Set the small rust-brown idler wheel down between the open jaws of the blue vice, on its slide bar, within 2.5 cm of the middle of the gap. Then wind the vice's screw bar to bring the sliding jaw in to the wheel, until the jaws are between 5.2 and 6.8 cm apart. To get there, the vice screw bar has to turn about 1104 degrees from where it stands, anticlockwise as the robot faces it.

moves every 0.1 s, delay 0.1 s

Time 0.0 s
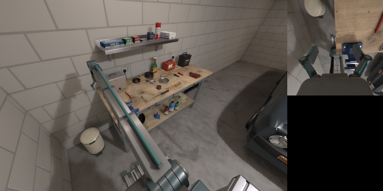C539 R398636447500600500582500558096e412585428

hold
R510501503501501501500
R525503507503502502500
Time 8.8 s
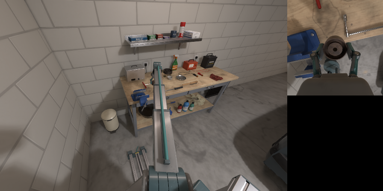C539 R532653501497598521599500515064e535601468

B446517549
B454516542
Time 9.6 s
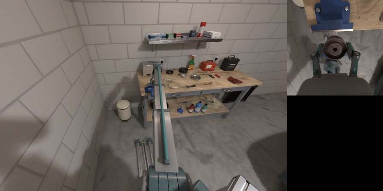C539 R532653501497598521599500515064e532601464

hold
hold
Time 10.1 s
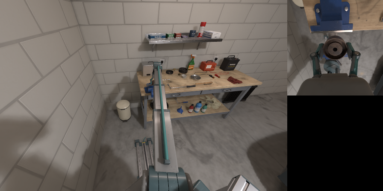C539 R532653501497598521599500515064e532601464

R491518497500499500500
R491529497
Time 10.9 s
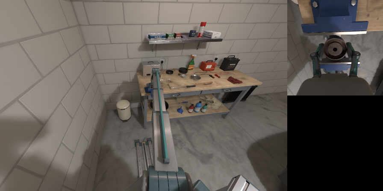C539 R529670500497598521599500515064e530615463

R500512499
R500508499
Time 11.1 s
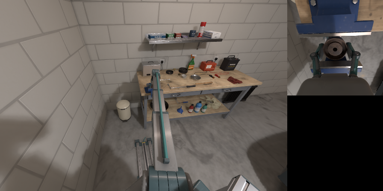C539 R529673500497598521599500515064e530618463

R500506500500500500519
R500504500
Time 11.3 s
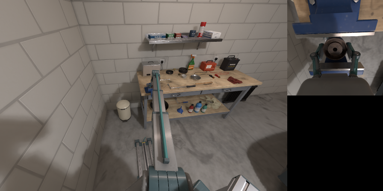C539 R529675500497598521599500515064e530620463

hold
hold
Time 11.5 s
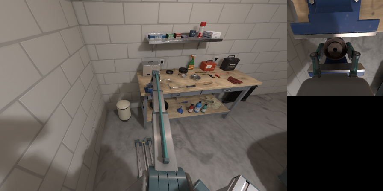C539 R529675500497598521599500515065e530621463

hold
hold
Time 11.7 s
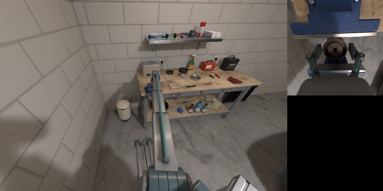C539 R529676500497598521599500515077e530621463

hold
hold
R500484499501500500500
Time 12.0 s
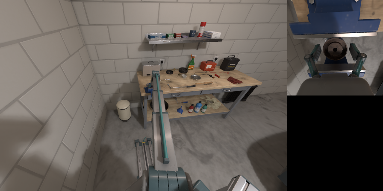C539 R529676500497598521599500515083e530621463

R501468498504500500496
R502454493510500501500
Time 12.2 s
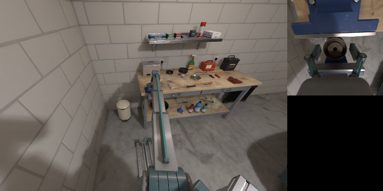C539 R529674500497598521599500515083e530620463

R505452487517500503476
R509458479522500504500
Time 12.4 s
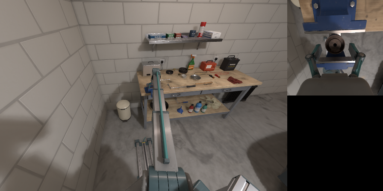C539 R529665499496596527599500515077e530614461

R512466473525500504466
R514477467525500503500
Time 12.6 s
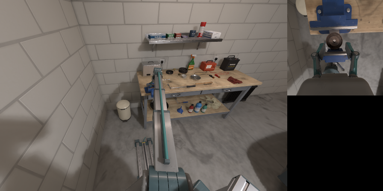C539 R531658496494592539599500515055e533609451

R516485464525500503470
R518492462525500503500
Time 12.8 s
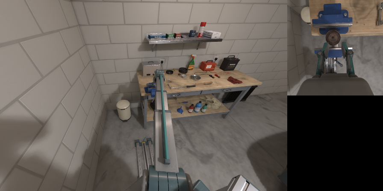C539 R533655490492585552599500515037e535609439

R519498462525500504467
R519504462525500504500
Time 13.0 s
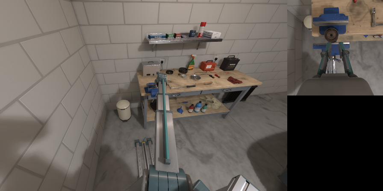C539 R536653484490576564599500516015e539611426

R518510463525500504500
R518516465525500504500
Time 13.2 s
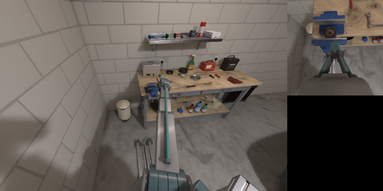C539 R540654477488566574599500516000e542616413

R516521469524500504500
R514525476522500503500
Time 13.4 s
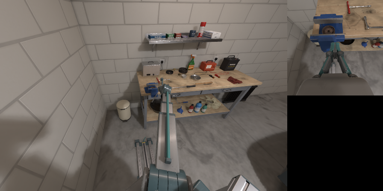C539 R542657472486554583599500516000e545624402

R511526482520500503500
R508527488519500502500
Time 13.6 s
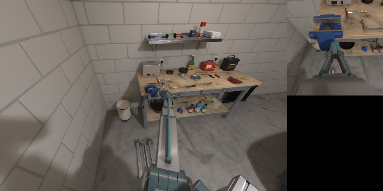C539 R544660468485545588599500516000e548633394

R506526492517500502500
R504526496516501502500
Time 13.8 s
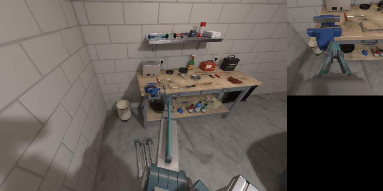C539 R546664466484535593599500516000e549642389

R503526498515501502500
R502527500515500502500
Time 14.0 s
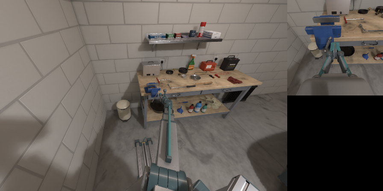C539 R547670465484523596599500516000e550650387

R502527501516500502500
R502524502515500502500
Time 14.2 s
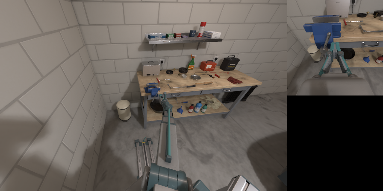C539 R547673465484517597599500516000e550657386

R501520502513501502500
R501513502
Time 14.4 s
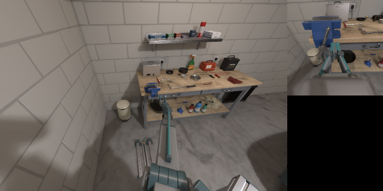C539 R547679465484506599599500516000e551666386

R500507501504500501500
hold
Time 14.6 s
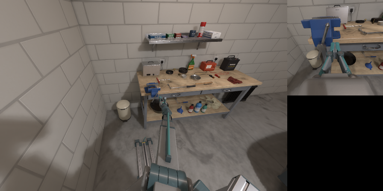C539 R547681465484502599599500516000e551671386

R500500500501500500500
hold
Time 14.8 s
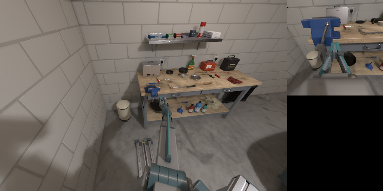C539 R547681465484501599599500516000e551672387

hold
hold
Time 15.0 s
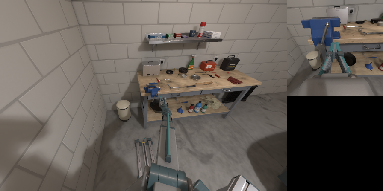C539 R547681465485500599599500515000e551672387

R499499509
R498498517
R495494523
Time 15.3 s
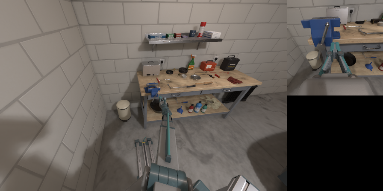C539 R547681466485500599599500515000e551672387

R493490522
R488482515
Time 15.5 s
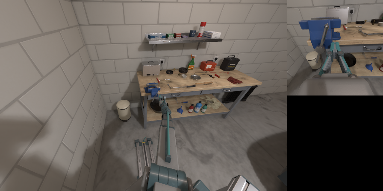C539 R547681470484500599599500516000e550672391

R481477507
R469476499
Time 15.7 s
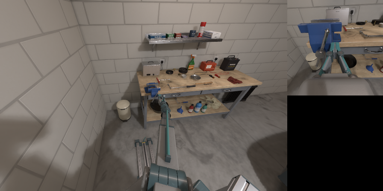C539 R545678473485500599599500515000e549670394

R459481495
R448493493
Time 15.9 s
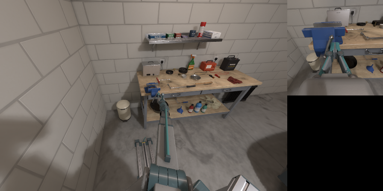C539 R541675473485501599599500515000e546667394

R446509492
R451528493
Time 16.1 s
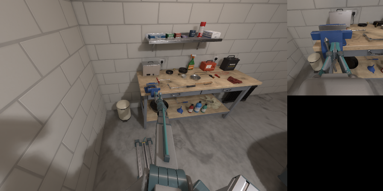C539 R534673472485501599599500515000e539665393

R463544495
R487554500
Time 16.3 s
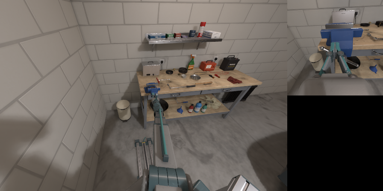C539 R525675471485500599599500515000e532667392

R508556503
R528549506
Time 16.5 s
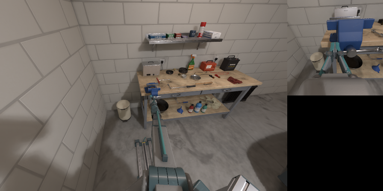C539 R522683471485499599599500515000e529674392

R543539509
R554516510
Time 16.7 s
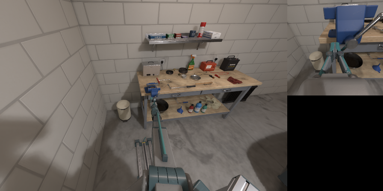C539 R525691472484499599599499516000e532682393

R556495510
R550474509
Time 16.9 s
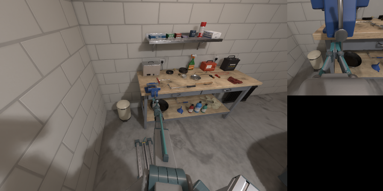C539 R530695473484499599599499516000e539685394

R541458507
R517446503
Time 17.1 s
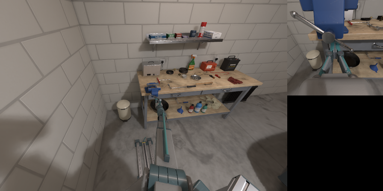C539 R541693474484500599599499516000e546683396

R493444499
R473448496
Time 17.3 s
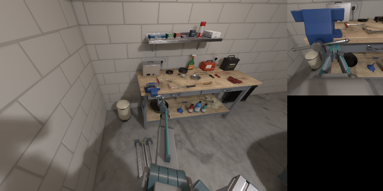C539 R544686475484502599599499516000e549676396

R457463493
R447488492
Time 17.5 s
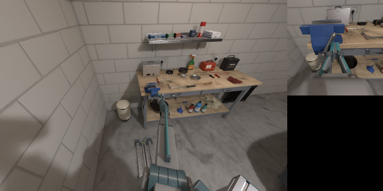C539 R541676475484501599599500516000e546668396

R445508492
R451527493
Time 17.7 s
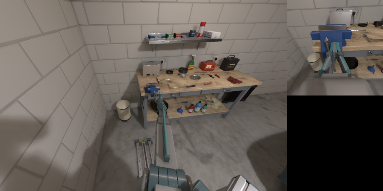C539 R534673474485501599599500515000e539665394

R463544495
R486555500
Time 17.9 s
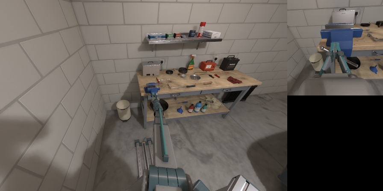C539 R525675473485500599599500515000e532667393

R507557503
R527550506
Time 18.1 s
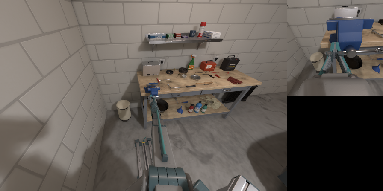C539 R522683472485499599599500515000e529674393

R543540509
R554517510
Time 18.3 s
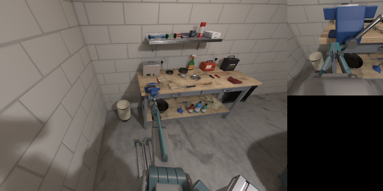C539 R524691473484499599599499516000e532682394

R556496510
R550475509
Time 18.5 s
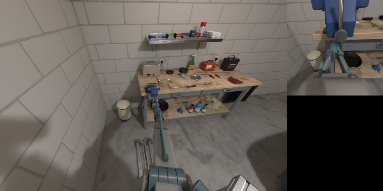C539 R532695474484499599599499516000e538685396

R542459508
R519447503
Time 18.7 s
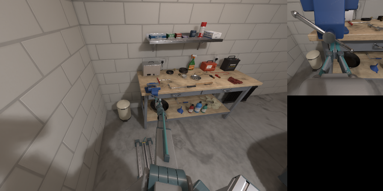C539 R540693476484500599599499516000e546683397

R493445499
R472450495
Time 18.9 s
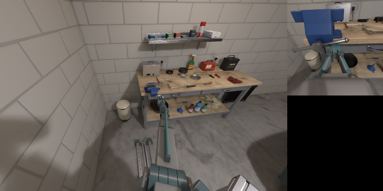C539 R544685477484501599599499516000e549676397

R457464493
R447488492
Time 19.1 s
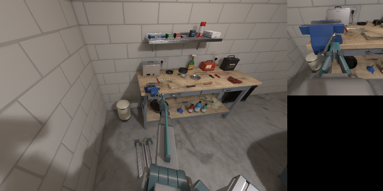C539 R543678477484501599599499516000e546668397

R444508493
R450528494
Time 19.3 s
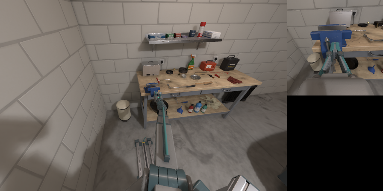C539 R534672475485501599599500515000e539665395

R462544495
R486555499
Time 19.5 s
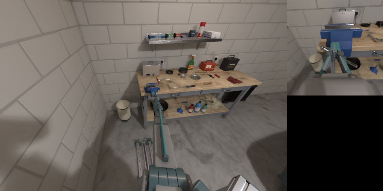C539 R525675474485500599599500515000e532667395

R506557503
R527551506
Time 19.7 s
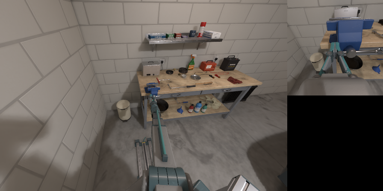C539 R521683474485499599599500515000e529674394

R542541509
R553519510
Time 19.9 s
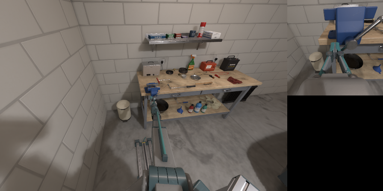C539 R524691475484499599599499516000e532681396

R556496509
R550476508
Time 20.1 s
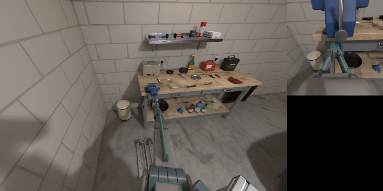C539 R530695475484499599599500516000e538685397

R542460507
R522450504
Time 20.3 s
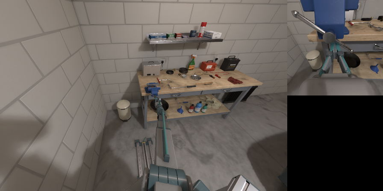C539 R540693477484500599599499516000e546683398

R500451500
R488456498
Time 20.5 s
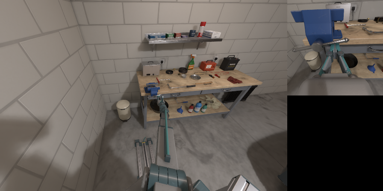C539 R544685478484501599599499516000e549676399

R482469497
R482482498
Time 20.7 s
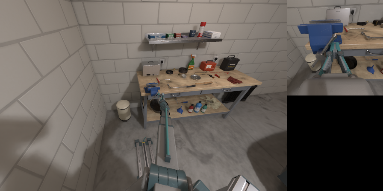C539 R543677478484500599599500516000e548669399

R485490498
hold
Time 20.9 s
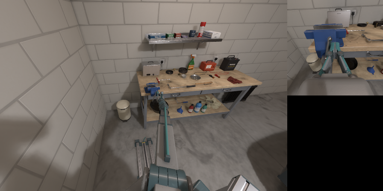C539 R540673478485501599599500515000e545666398

R496498499
hold
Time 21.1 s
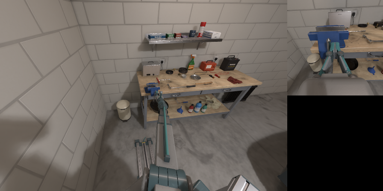C539 R538672477485500599599500515000e543665398

hold
hold
